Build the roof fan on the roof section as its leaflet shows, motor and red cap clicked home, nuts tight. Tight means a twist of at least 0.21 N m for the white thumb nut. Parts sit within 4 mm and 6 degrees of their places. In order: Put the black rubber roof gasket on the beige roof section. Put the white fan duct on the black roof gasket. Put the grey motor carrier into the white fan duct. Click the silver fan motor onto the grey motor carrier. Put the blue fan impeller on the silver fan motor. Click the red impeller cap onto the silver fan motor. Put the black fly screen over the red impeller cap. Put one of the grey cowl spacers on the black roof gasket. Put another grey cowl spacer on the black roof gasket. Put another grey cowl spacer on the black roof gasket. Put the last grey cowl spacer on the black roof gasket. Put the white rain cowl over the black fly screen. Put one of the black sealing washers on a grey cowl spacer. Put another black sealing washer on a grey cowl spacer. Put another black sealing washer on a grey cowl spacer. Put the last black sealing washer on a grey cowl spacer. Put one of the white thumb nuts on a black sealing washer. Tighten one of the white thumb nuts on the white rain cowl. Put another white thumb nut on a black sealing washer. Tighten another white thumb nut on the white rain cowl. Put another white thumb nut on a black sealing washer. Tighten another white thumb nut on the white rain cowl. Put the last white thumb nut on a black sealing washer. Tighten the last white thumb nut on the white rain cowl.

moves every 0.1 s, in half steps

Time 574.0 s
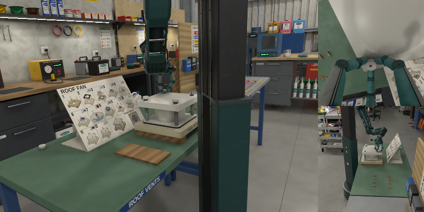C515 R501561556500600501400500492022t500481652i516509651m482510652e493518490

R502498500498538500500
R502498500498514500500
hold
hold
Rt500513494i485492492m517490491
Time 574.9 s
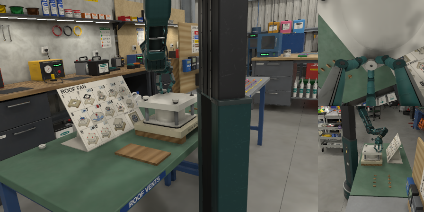C515 R501561556500600500400500509027t500479652i519511652m480512653e493516493

Rt500497499i501501499m499501499
Rt500493500i506503499m494503499
R500500500i507504500
Rt500495501i505503501m496502500
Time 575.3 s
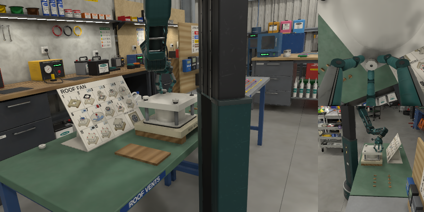C515 R501561556500600500400500509040t500472652i524514651m475514652e493516493

hold
hold
hold
R500500500500462502500t500501500i498499500m501499500
R498498500500422502500t500507498i492495497m508495497
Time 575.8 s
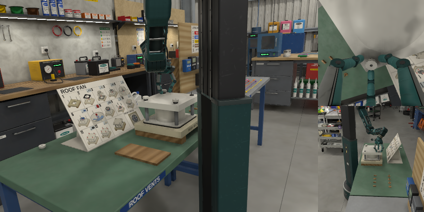C515 R501561556499600499401499489041t500472652i525514652m475514652e493517492

R500498498502410500500t500502500i498499500m502499500
R500498498502416500500t500507498i492495497m508495497
R500500498502446498500t500497501i503502502m497502502
hold
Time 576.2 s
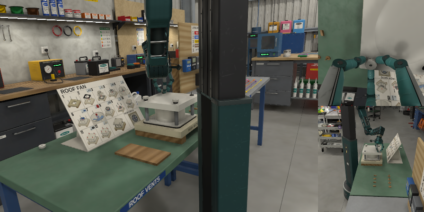C515 R501560556500600500417500444029t500477651i519511651m480512651e495523483

R500500500500498500500
Rt500502501i498499501m501499501
R500500500t500509500i495497500m504498500
Rt500505500m505497500
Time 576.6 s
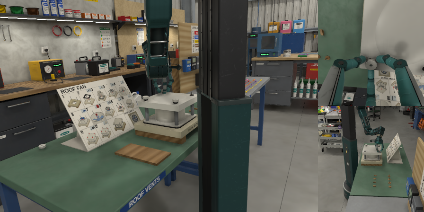C515 R501560556500600500418500443030t500478653i520512653m479512653e495523483

Rt500506500i494497500m505497500
Rt500500499m505497500
Rt500511495i487493493m513493493
Rt500520490i476486484m524486485
Rt500518491i479488486m521488486
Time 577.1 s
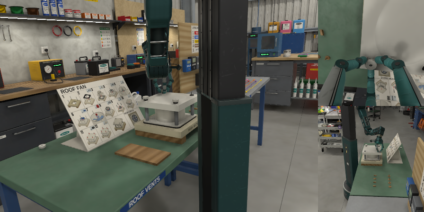C515 R501561556500600500418500443024t500480652i517510652m482511652e495523483

Rt500518491i478487486m522487486
Rt500521489i475485483m525485483
Rt500524487i471483479m529483480
Rt500525486i470482477m531482478
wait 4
R500496500
hold
hold
R500496498500512500500
R500494498500524500500
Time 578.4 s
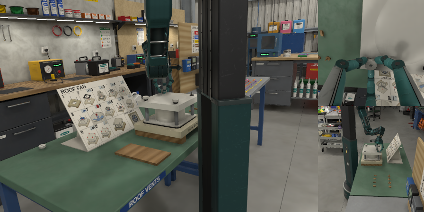C515 R501561556500600500416500446023t500481652i516509652m482510652e495523484

R500494500500528500500t500523488i473484481m528483481
R500494500500530500500t500524486i472483479m529482479
R500496498500532500500t500525486i470482478m530482478
R500496498500530500500
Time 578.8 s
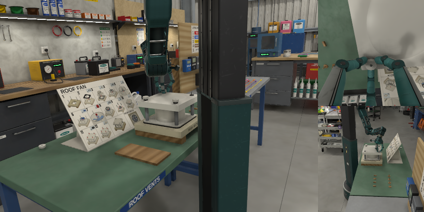C515 R501561556500600500406500466022t500481652i516509652m482510652e494521487

R500494500500524500500
R500494500500516500500
R500496498500512500500
R500500498500498500500
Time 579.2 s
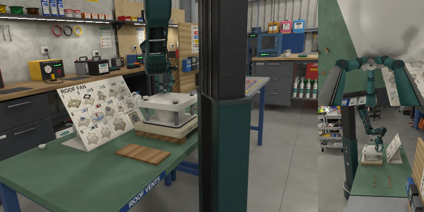C515 R501561556500600500403500477022t500481652i516509652m482510652e493520488

hold
R500498498
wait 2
Rt500519490i477486485m524485485
Rt500507497i491495496m509495496
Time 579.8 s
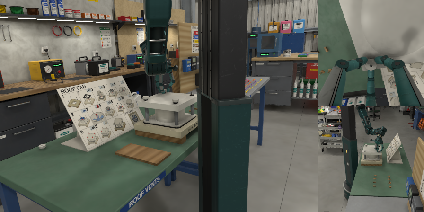C515 R501561556500600500403500475022t500481652i516509652m482510652e493520488

Rt500499500i501500500m499500500
Rt500499500
Rt500498500i501501500m499501500
Rt500498500i501501500m499501500
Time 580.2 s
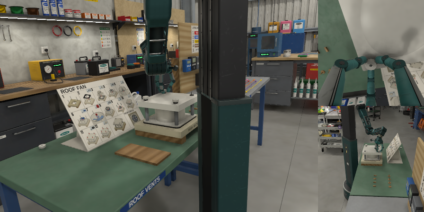C515 R501560556500600500403500475028t500478652i518511652m479512653e493520488

Rt500494500i506503500m496502500
Rt500493500i507504500m494504500
Rm495503500
Rm498501500
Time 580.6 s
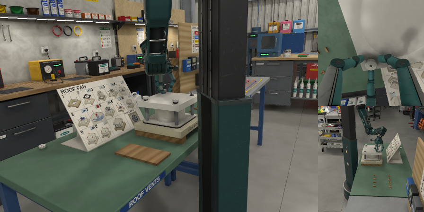C515 R501561556500600500403500475041t500471652i525514652m474515653e493520488

hold
hold
R500492500500494500500
R500484500500486500500
R500478500500478500500
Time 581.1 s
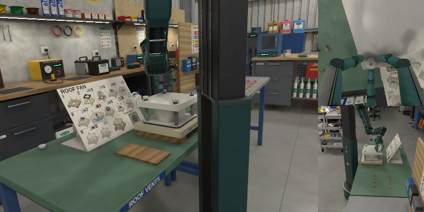C515 R501559556500600500405500470042t500471652i525515652m475515652e493520488

R500472500500470500500
R498468498500466500500
R496470497500468500500t500499500i501500500m499500500
R494476499500474500500
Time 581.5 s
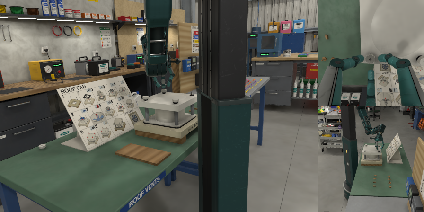C515 R500552555500600500414500449042t500471652i526515653m475515652e494521486

R489482496500478500500
R470482488502480500500
R450478483504482501500
R427478474506480501500
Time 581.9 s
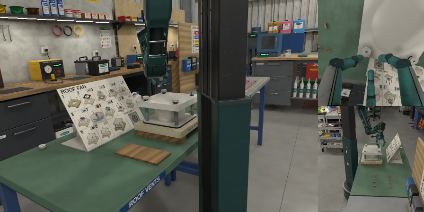C515 R494548553500600501423501436043t500470652i526515653m474515653e492522484

R412478468506476501500
R407478465506472501500
R405480466504472501500
R405480466504472501500
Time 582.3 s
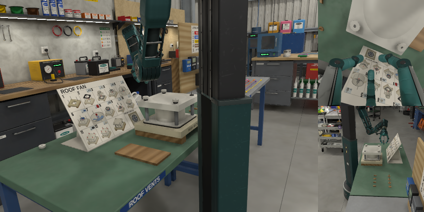C515 R477544547499600506436504424043t500470652i526515653m474515653e485524479

R405478466506472503500
R406478467506472503500
R406478467506472503500
R405478466505472505500
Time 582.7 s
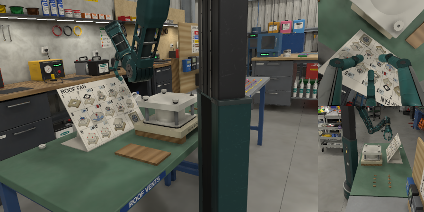C515 R453538539496599510456507411043t500470652i526515653m474515653e477524475

R405478466505472505500
R406478467504472503500
R406480467504472503500
R405480466505474505500
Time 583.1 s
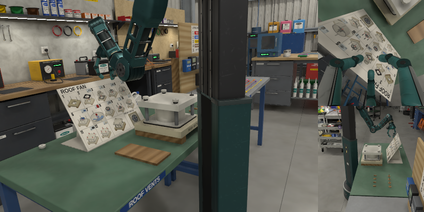C515 R432534532492599513476510404043t500470652i526515653m474515653e468521473

R405480466505476505500
R405480466503476505500
R405484466503476507500
R405486466505476507500
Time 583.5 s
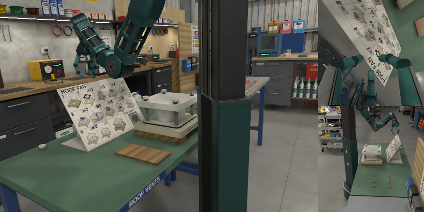C515 R410530524486598514493513401043t500470652i526515653m474515653e459518470

R405486466505478505500
R405484466503480505500
R405484466503480507500
R405486466503480507500
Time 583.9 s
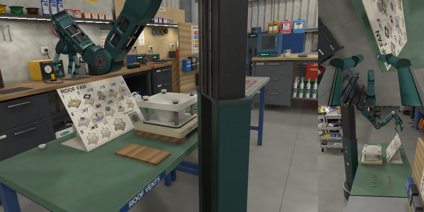C515 R389526517481597514509516402043t500470652i526515653m474515653e449512467

R405486466503482507500
R405484466505482507500
R406484467505484507500
R405484466502484509500
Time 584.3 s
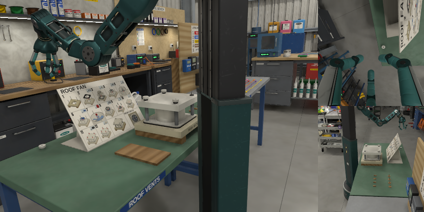C515 R368523509475596514521519404043t500470652i526515653m474515653e439504464

R406484467503484507500
R412486470503486507500
R420488473503490507500
R439490479501492506500
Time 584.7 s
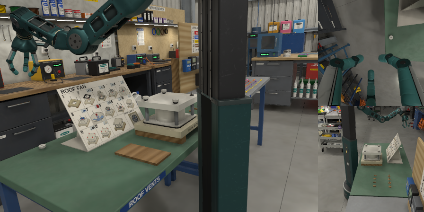C515 R348520503470595512530522407043t500470652i526515653m474515653e430493462

R460492487501494504500
R483496495
R496498499
hold
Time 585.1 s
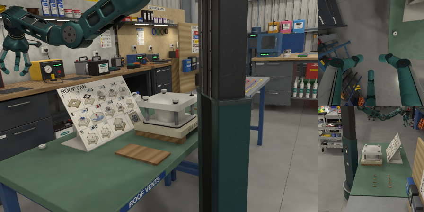C515 R342519501468594512533523408043t500470652i526515653m474515653e427489461

hold
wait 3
R502502502
hold
R500500500
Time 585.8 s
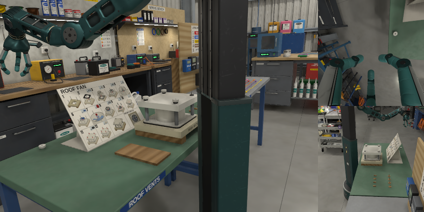C515 R342520501468594512532523408043t500470652i526515653m474515653e428489461

hold
hold
R500504500
R500512500e500514500
R500522500e500524500
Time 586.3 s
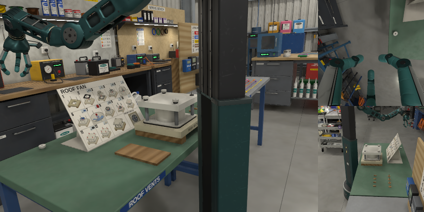C515 R342521501468594512532523408043t500470652i526515653m474515653e427490461

R500528500e500532500
R500534500e500536500
R500544500e502542500
R500552500e502546500
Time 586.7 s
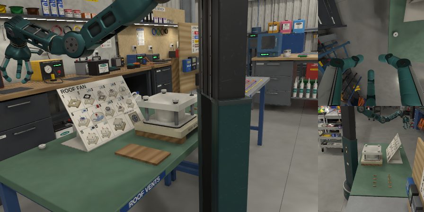C515 R342529501468594512532523408043t500470652i526515653m474515653e428498461

R500554500e502548500
R500550500e502546500
R500544500e502544500
R500540500e500542500
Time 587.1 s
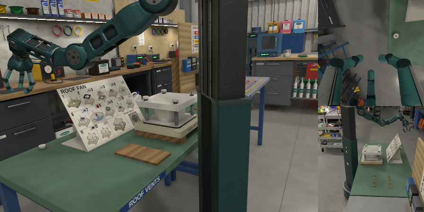C515 R342540501468594512532523408043t500470652i526515653m474515653e428508461

R500540500e500542500
R500542500e500542500
R500540500e500542500
R500540500e500544500
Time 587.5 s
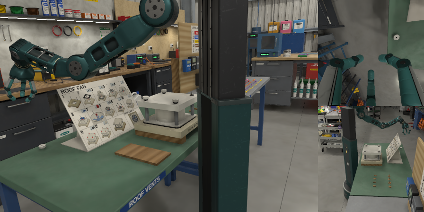C515 R342549501468594512532523408043t500470652i526515653m474515653e428518461

R500542500e500544500
R500544500e502544500
R500542500e500542500
R500542500e500542500
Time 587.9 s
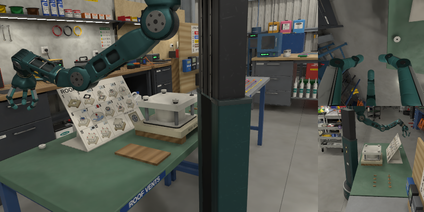C515 R342558501468594512532523408043t500470652i526515653m474515653e428527461

R500542500e500542500
R500544500e502544500
R500542500e502544500
R500540500e500544500
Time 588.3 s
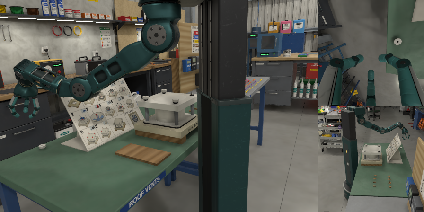C515 R342568501468594512532523408043t500470652i526515653m474515653e428537461

R500542500e500544500
R500546500e502544500
R500544500e502542500
R500538500e500542500
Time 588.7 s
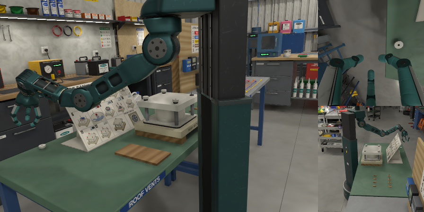C515 R342577501468594512532523408043t500470652i526515653m474515653e428546461

R500540500e500544500
R500542498e500544500
R500538498e500542500
R500528500e498536502
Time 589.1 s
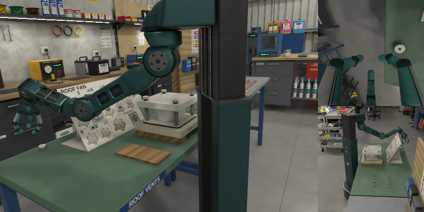C515 R342587501468594512532523408043t500470652i526515653m474515653e428556461

R500518500e500524502
R500510500
hold
hold
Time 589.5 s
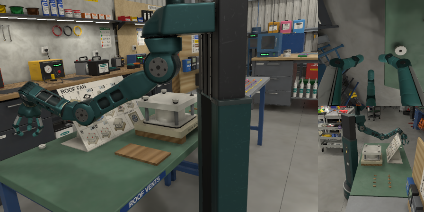C515 R342589501468594512532523408043t500470652i526515653m474515653e427559461

hold
hold
hold
R511500496497500495500
R522498492494498487500
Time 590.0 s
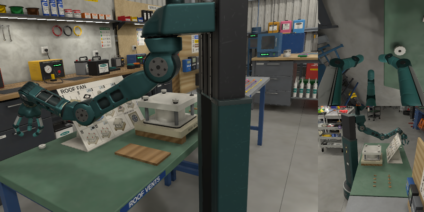C515 R343589500469595511533522408043t500470652i526515653m474515653e427559461

R533498488493498480500
R541498485490500476500
R546498484489500472500
R546496484489500472500
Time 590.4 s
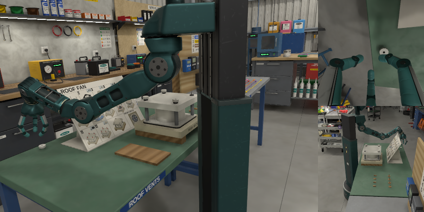C515 R352589497486599505536509407043t500470652i526515653m474515653e426556462

R537498484492500476500
R528504489493500480500
R513516494
R504524499
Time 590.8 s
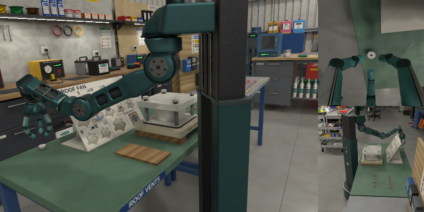C515 R359590495500600500537500407043t500470652i526515653m474515653e425555462

R500518500
R500506500
hold
hold
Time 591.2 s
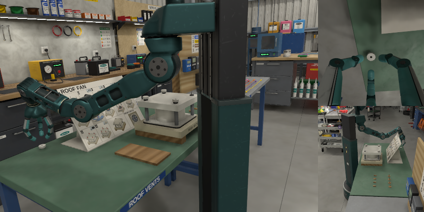C515 R359593495500600500537500407043t500470652i526515653m474515653e426556462

R498514500
R498530500
R498538498
R498538498
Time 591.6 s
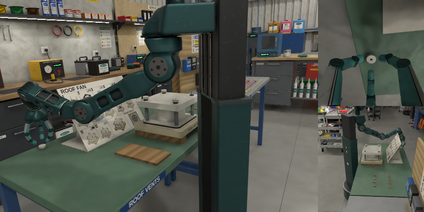C515 R359597494500600500537500407043t500470652i526515653m474515653e427557461

R500534500
R502528500
R500516500
hold
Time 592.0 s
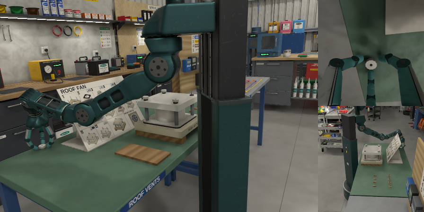C515 R359604494500600500537500407043t500470652i526515653m474515653e428559461

hold
Rt500502500i497499500m503498500
Rt500507500i493496500m507496500
Rt500511500i489494500m511494500
Rt500506501i495497500m504498500
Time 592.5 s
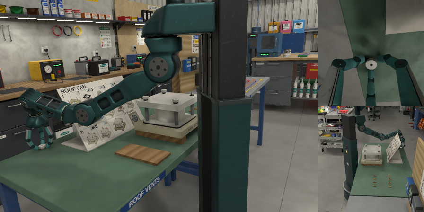C515 R359604494500600500537500407031t500476652i521512653m479512653e428559461

Rt500507497i490494495m510494495
Rt500516491i478487486m522487486
Rt500525485i468482477m532481477
Rt500525486i468482477m532481477
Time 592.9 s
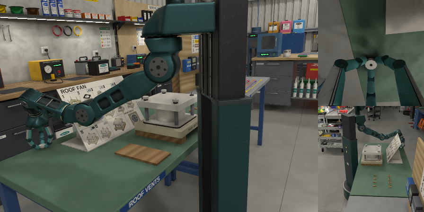C515 R359604494500600500537500407023t500480651i517510651m483510651e428559461

hold
hold
R500482500
R500464500
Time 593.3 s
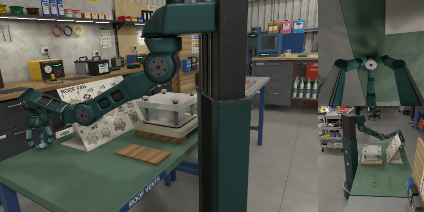C515 R359603494500600500537500407023t500480651i517510651m483510651e428559461

R500448500
R502440500500500498500
R500446500
R500464500
